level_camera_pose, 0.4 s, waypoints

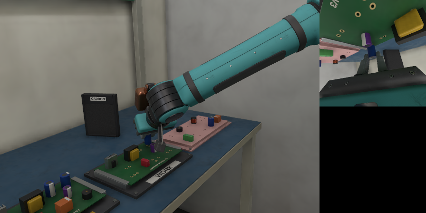R -51 326 815, -28 65 71, -93 1 -37, 21. Camera 391, -1 28 96, 100 4 0
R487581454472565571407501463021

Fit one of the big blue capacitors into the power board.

R487580454472565571407501463015
